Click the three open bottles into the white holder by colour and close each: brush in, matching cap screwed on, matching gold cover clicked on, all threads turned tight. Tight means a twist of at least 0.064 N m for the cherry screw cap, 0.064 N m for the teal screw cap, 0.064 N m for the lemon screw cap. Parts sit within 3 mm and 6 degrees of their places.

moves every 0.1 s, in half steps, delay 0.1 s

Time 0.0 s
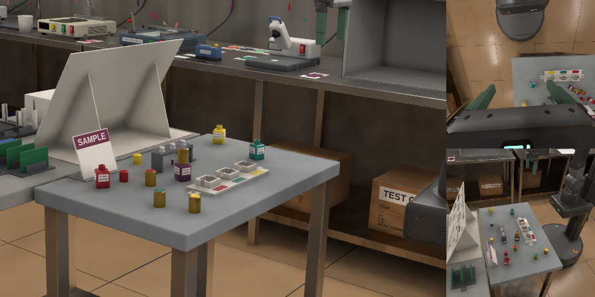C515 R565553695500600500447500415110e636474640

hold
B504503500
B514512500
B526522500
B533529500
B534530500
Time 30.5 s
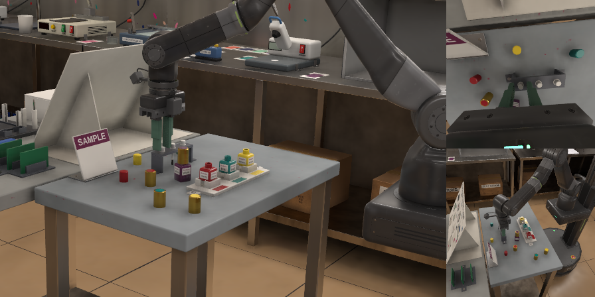C515 R467616671500600500558500581026e541507645

hold
hold
hold
hold
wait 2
R502464499
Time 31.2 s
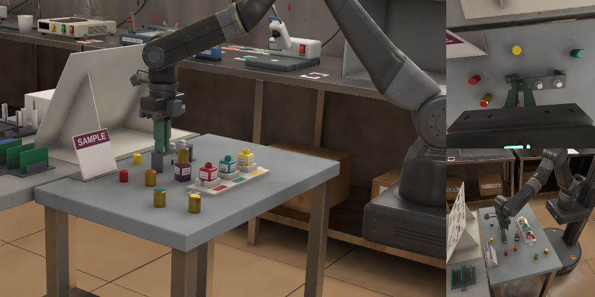C515 R467617671500600500558500581011e540507645

R502428499
R504400499
R510396492
R534418464
R561450435
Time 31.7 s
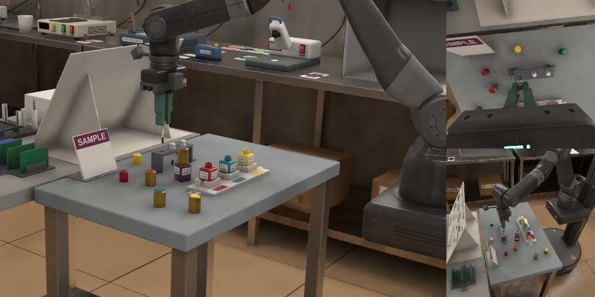C515 R468598671500600500558500581011e548500643

R576478417
R579496413
R578514416
R574526422
R555536441
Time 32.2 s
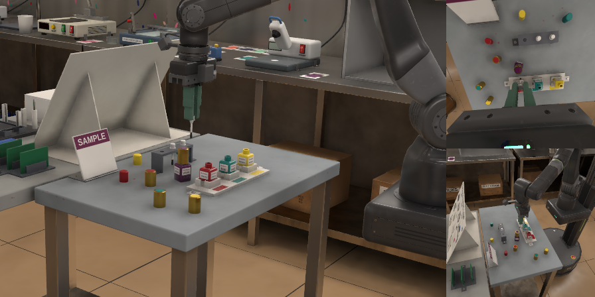C515 R487593650500600501558500581011e565487634

R534538464
R515526484
R507508495
hold
hold
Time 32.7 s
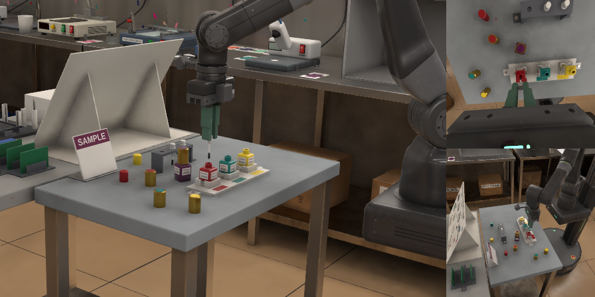C515 R495600641500600500558500581011e568486630

R501506502
R501516502
R503526501
R503534501
R502540499
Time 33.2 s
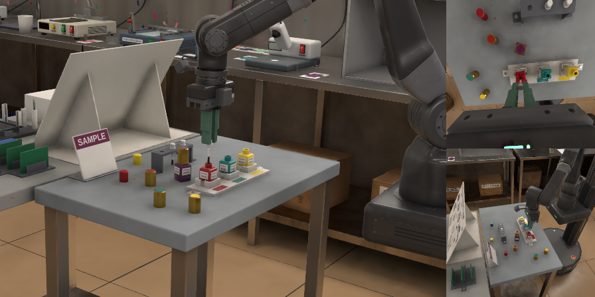C515 R495604641500600500558500581011e566487630

R502540499
R503532501
R503522501
R503510501
hold
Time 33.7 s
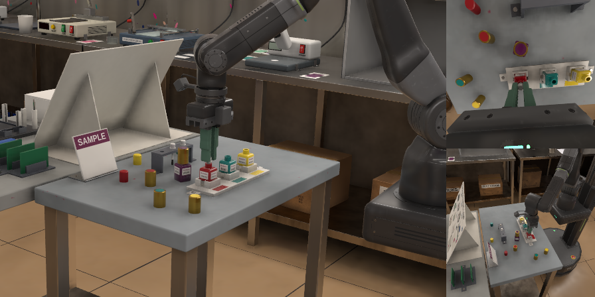C515 R495613641500600500558500581011e561490630

hold
R502498499500500500514
hold
R503500501
hold
hold
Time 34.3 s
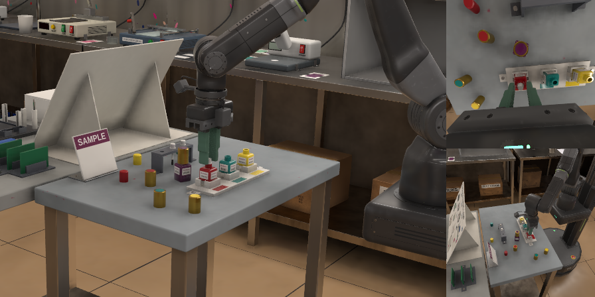C515 R495614641500600500558500581025e560490630

hold
R500466504
R494436517
R476440551
R458464584
R447486600
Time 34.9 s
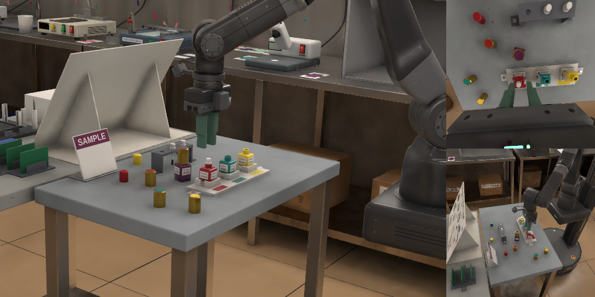C515 R492604646500600500558500581025e564488632

R444496604
R446508603
R451518597
R463530573
R477534547
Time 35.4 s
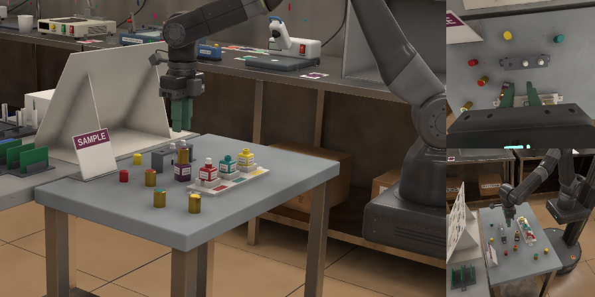C515 R477605673501600500558500581025e551498645

R489522523
hold
hold
hold
hold
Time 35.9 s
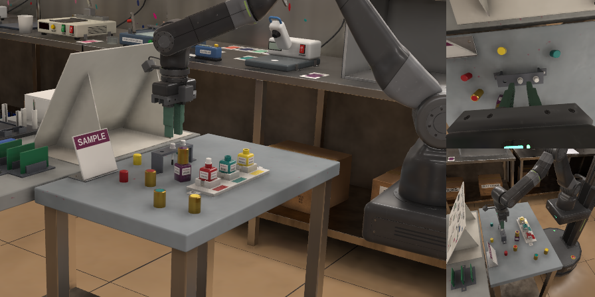C515 R473610680500600500558500581025e546502648

hold
R500516500
R500532500
R500532500
R502522499501500502475
R503512501
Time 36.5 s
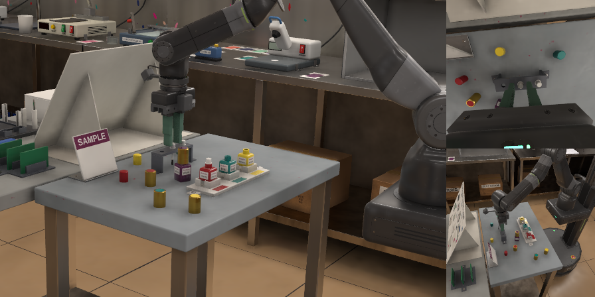C515 R473615680500600500558500581025e544504649

R503504501
hold
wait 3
R502466499
R502430499
R504400499
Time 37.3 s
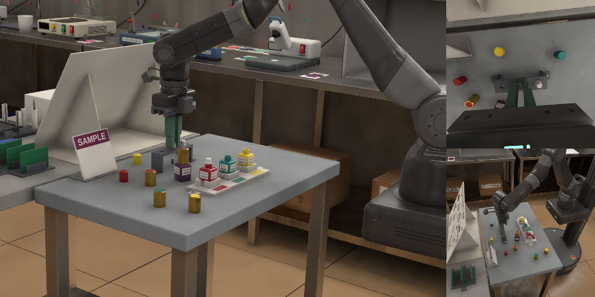C515 R473614680500600500558500581011e544504649

R511396494
R539418473
R571450450
R589476435
R595494433
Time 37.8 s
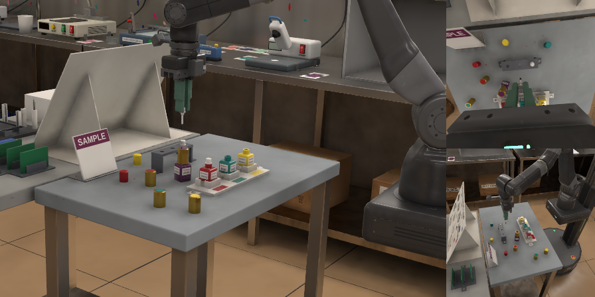C515 R481593674499600501558500581011e559492644

R593512434
R586526438
R566536454
R541540472
R519526487
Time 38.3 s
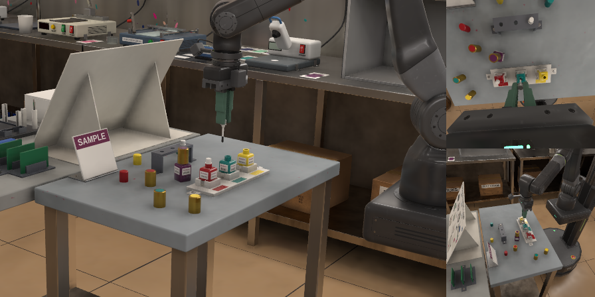C515 R504597658499600501558500581011e575482637

hold
hold
R503498501
R503500501
R503508501
R501516502
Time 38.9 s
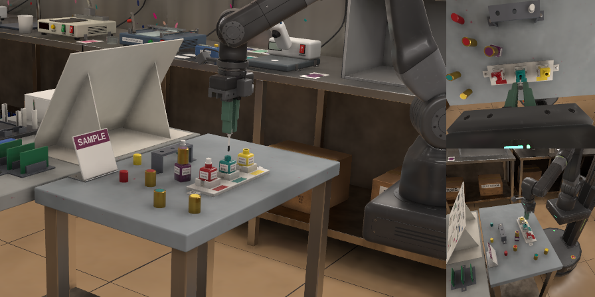C515 R506600656500600500558500581011e575483636

R501526502
R500534500
R502538499
R502538499
R503532501
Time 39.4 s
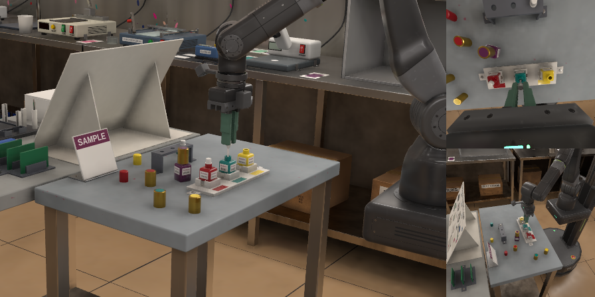C515 R506608656500600500558500581011e570485637

R503524501
R502512499
hold
hold
hold
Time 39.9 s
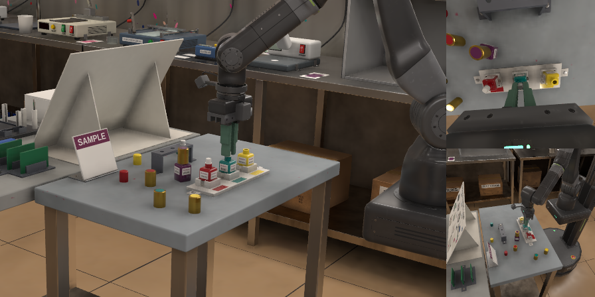C515 R506614656500600501558500581011e566487637

R503500501498498501514
hold
R503500501500500500500
hold
R502498499
hold
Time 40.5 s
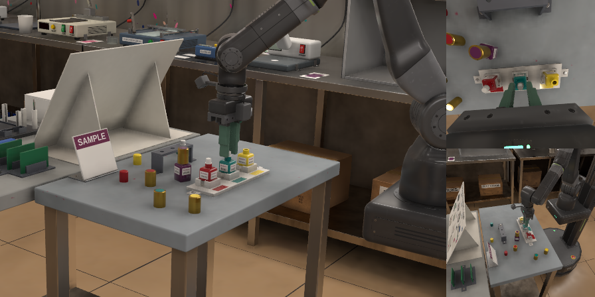C515 R506614656500600500557500582025e566487637

hold
hold
R498468505
R492440512
R470442539
R446462567
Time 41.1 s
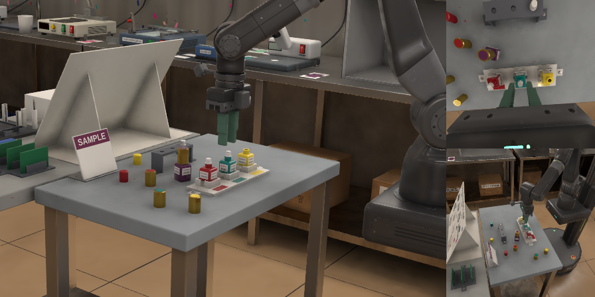C515 R504606658499600500557500582025e570485637

R433484584
R432496587
R431508585
R435518579
R452530560
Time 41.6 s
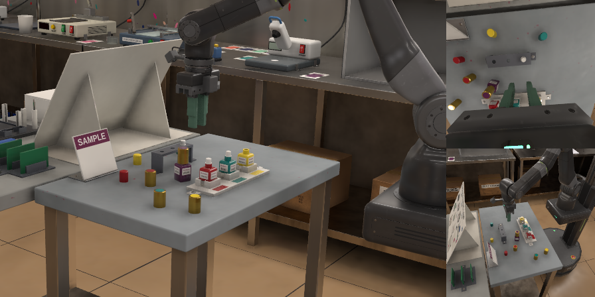C515 R485604680500600500557500582025e558493647

R470534539
R487522517
R498506505
hold
hold
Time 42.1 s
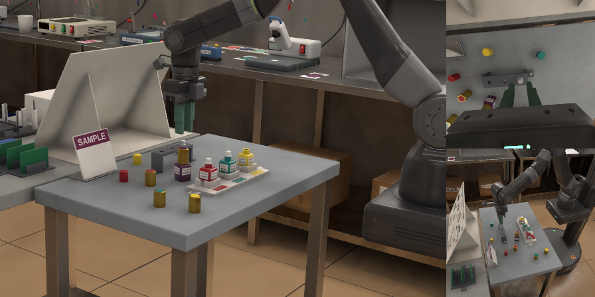C515 R479609688500600500557500582025e549500652

R500516500
R500532500
R500534500
R502524499500500500475
R502514499
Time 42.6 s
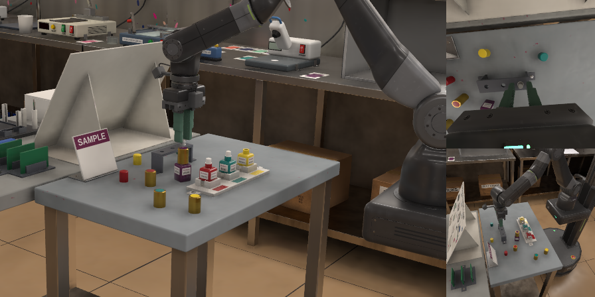C515 R479615688500600500557500582025e547503653

hold
hold
hold
hold
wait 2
R502464499
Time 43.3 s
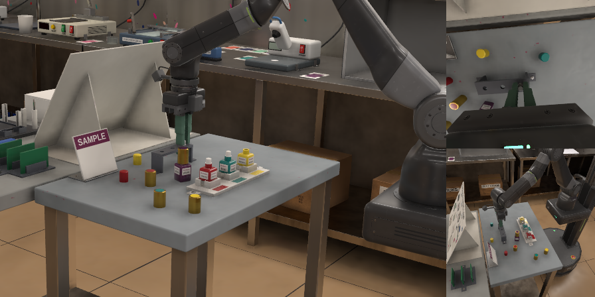C515 R479617688500600500557500582011e546503653

R502428499
R504400500
R511396496
R546420481
R582452463
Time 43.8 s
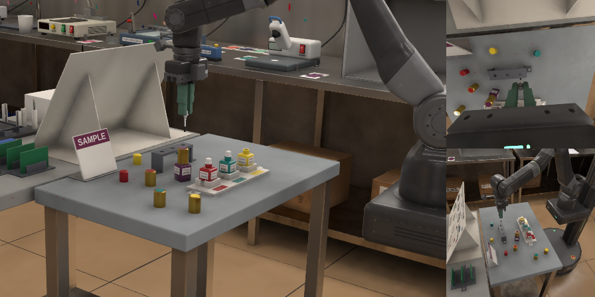C515 R481596687499600500557500582011e554496651

R603478456
R607494454
R607512454
R599526457
R575538466
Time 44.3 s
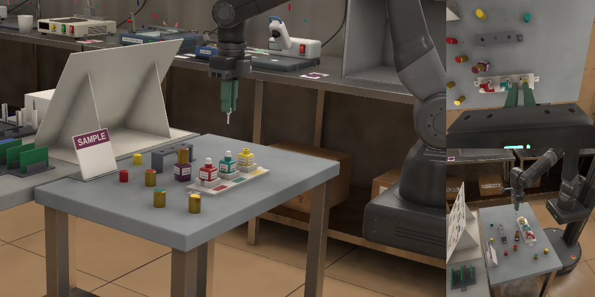C515 R508594675499600500557500582011e576483644

R546540479
R521526492
hold
R502500499
hold
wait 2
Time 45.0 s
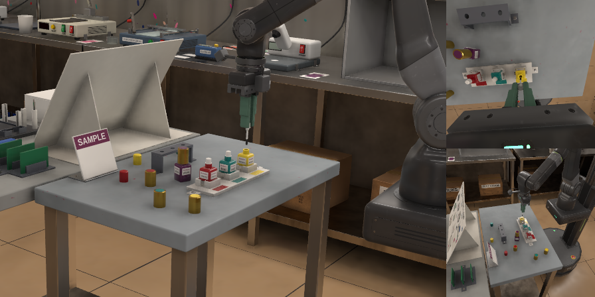C515 R517600672500600500557500582011e580481642

R501506502
R501516502
R503526501
R502534499
R502540499
R502540499
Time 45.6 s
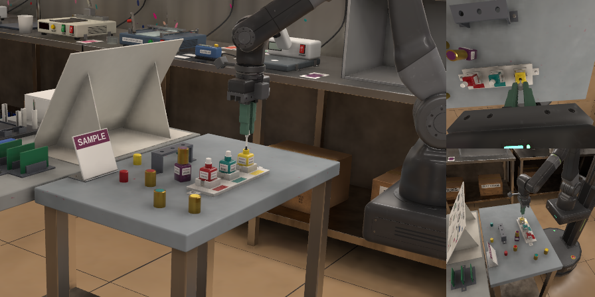C515 R517606672500600500557500582011e576482643

R502532499
R502522499
R502512499
hold
hold
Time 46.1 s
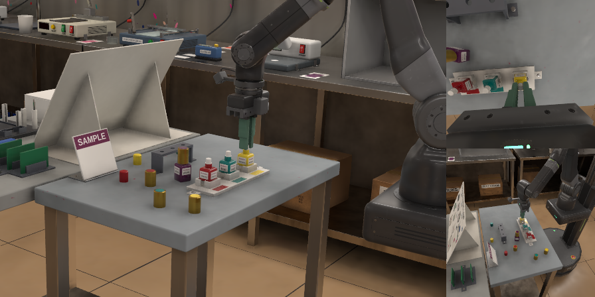C515 R517614672500600500557500582011e571485644

R502498499500500500514
hold
hold
hold
hold
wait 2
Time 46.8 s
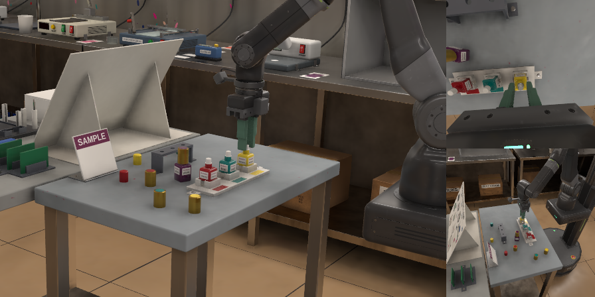C515 R517614672500600500557500582025e571485644

hold
R496468506500518500511
R485440516500534500500
R458444541500538500500
R432468564500538500500
R416488578500538500500
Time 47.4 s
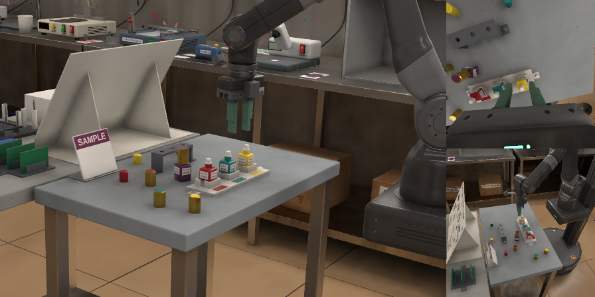C515 R510604678500600500575500566036e573484645

R412498579500538500500
R414510579500538500500
R416518578501538502500
R419532575501538502500
R427546567501538502500
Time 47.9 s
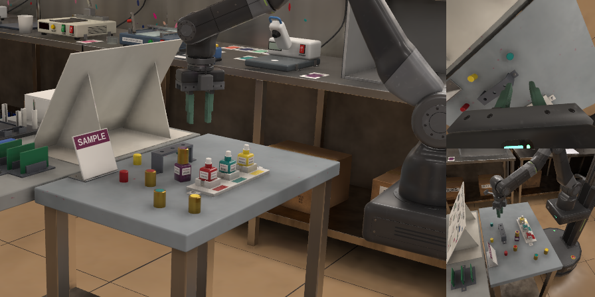C515 R486606699500600499593500536036e555497656

R450554548502538499500
R474552527502536499500
R490532508501522502500
hold
hold
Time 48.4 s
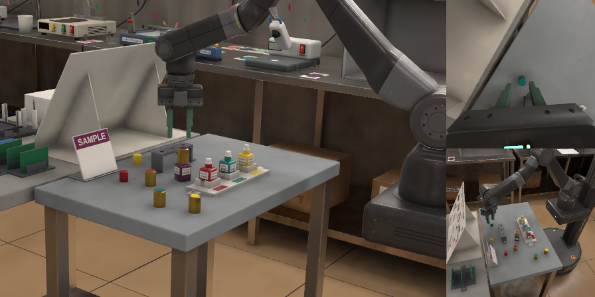C515 R476618708500600500600500508036e542511664

hold
hold
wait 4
R506520498
R508540497
R506540498
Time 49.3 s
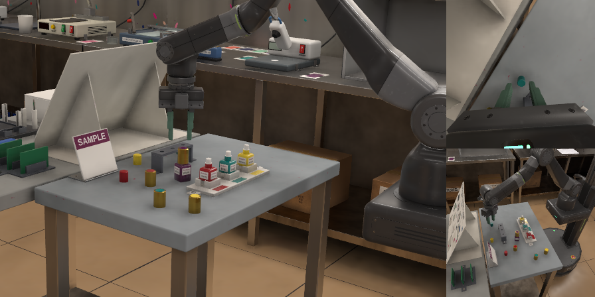C515 R476621708500600500600500509036e542511664

R504528499500500500479
R502516499
R502506499
hold
hold
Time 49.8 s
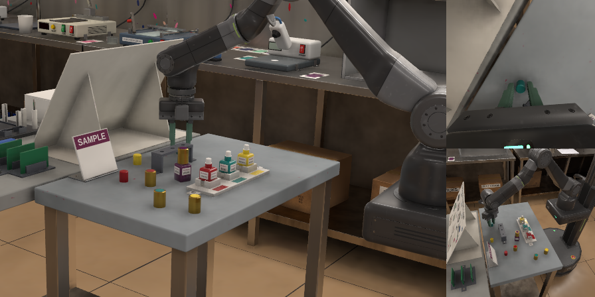C515 R477627707500600500600500509019e539514665

hold
hold
R500498500500500500494
hold
R502500499
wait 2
R507464491500478500500
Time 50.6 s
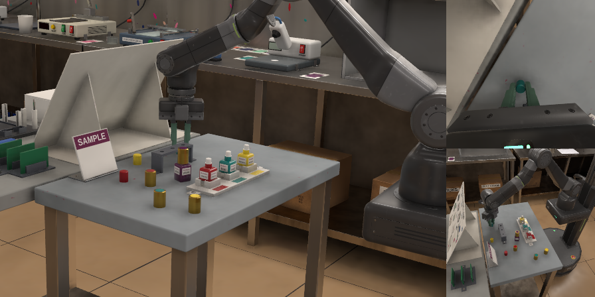C515 R476627708500600500600500509019e539514665

R515428477500456500500
R529412451501446502500
R541422427500446500500
R552436409500446500500
R557452400500446500500
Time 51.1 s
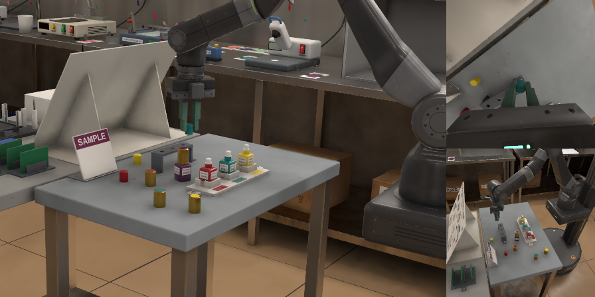C515 R483609695500600500588500548019e549501657

R559468395499446498500
R561480392499446498500
R561492392500446500500
R562500396498446501500
R550512416497446499500
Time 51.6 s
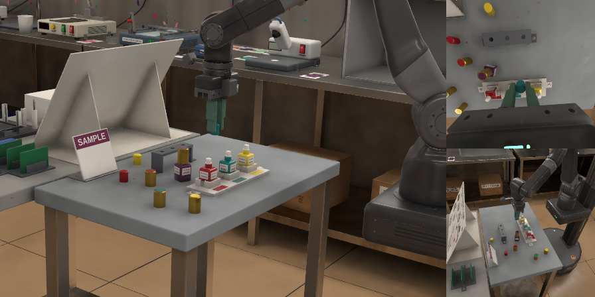C515 R500603667499600501552500585019e566487642

R534522441499450498500
R517516470500470500500
R507504491
hold
hold
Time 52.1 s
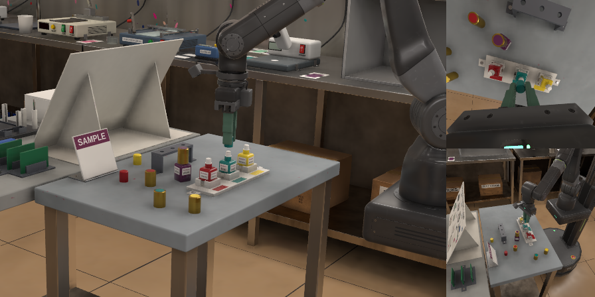C515 R506606656500600500526500597019e571484636

hold
hold
R501500502
hold
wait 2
R503506501
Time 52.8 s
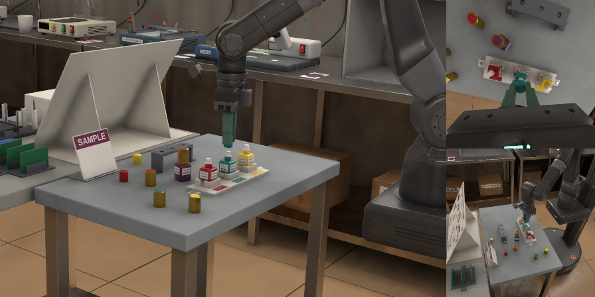C515 R506607656500600500526500597019e571484636

R503516501
R502524499
R502528499
R502522499
R502512499500506500500
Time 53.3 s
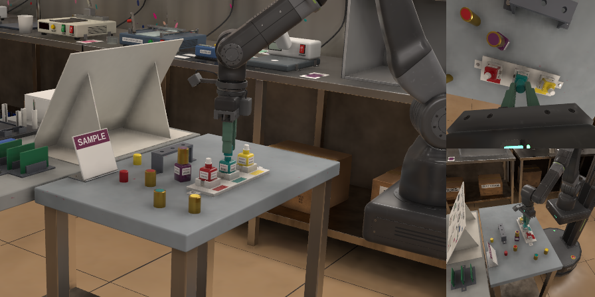C515 R506612656500600500526500597019e567486637

R502504499500546500500
R502502499500588500500
R502502499500608500500
R500502500500612500500
R500502500500612500500
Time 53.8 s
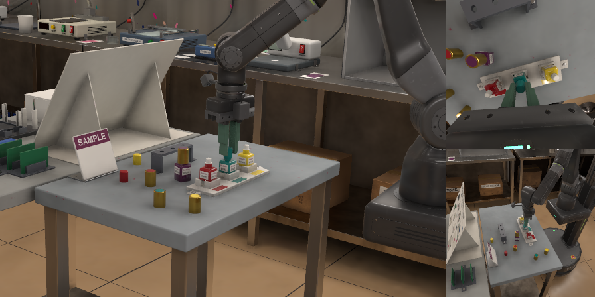C515 R506613656500600500579500561019e566487637

R500502500500612500500
R500502500500612500500
R500502500500612500500
R500502500500612500500
R500502500500612500500
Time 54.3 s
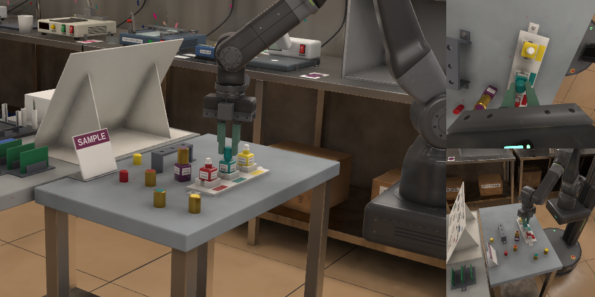C515 R506613656500600500593500463019e566487637

R500502500500612500500
R500502500501612502500
R500502500501612502500
R501502502500612500500
R501502502500612500500
